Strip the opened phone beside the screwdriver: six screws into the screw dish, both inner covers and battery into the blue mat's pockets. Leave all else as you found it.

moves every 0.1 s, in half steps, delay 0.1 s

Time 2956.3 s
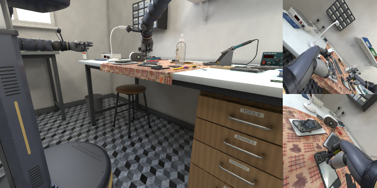C517 R503508491500599516505484599006t515536623i524558626m506555625r490543556l478542551e529427393 L403486529597500475475500403035t515478624i524428625m506428625r490460566l478461559e312483448

R499508497497536501500t500493501i500507500m500509500r500499502l500499501
R497508498499558502500i500506500m500510500r500499504l500498504
R496508500500574500500m500507501l500499503e482548531
R494508501500578500500i500501500m500502500r500499506l501499505e477546550
R496508502498580499500t500499500r500499505l501499504e472546563
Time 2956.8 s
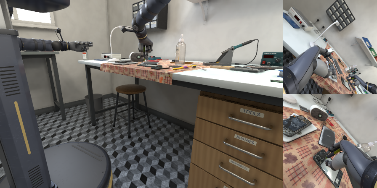C517 R503508490505599514544485589022t515529624i523566626m506566625r490541560l478540554e527435396 L403486529597500475475500403035t515478624i524428625m506428625r490460566l478461559e312483448

R498508503498580499500m500499500r500499505l501499504e466544571
R496508502498580499500r500500502e460544574
R496508502498580499500r500500502e452544574
R498508503497578501500r500500501l500500501e448540569
R498508503497566501500e454532556
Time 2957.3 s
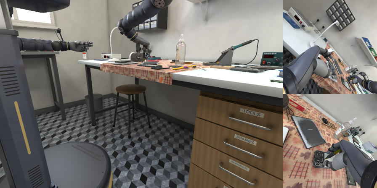C517 R502508491514599507592485535022t515528624i523566626m506566625r490540565l479539559e517447414 L403486529597500475475500403035t515478624i524428625m506428625r490460566l478461559e312483448

R497508501498548499500e464522541
R500508500498526499500
R501508498500510500500
hold
hold
